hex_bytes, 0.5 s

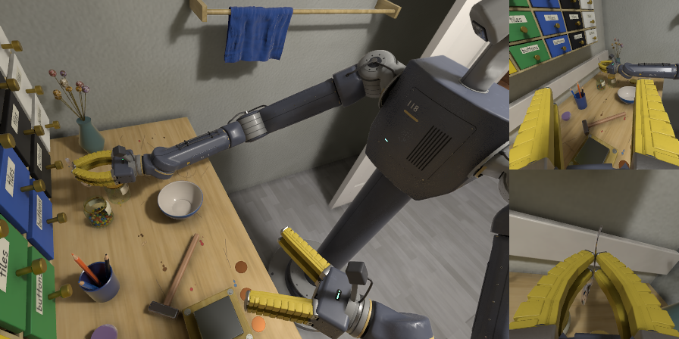R -420 629 506, -96 -1 -28, -27 -18 95, 1. L 87 453 195, -87 7 48, 48 4 87, 110. Camera 824, 11 73 68, 99 -15 0

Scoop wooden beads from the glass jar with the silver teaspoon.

7415417A786B78156FFFF800800800800800800002
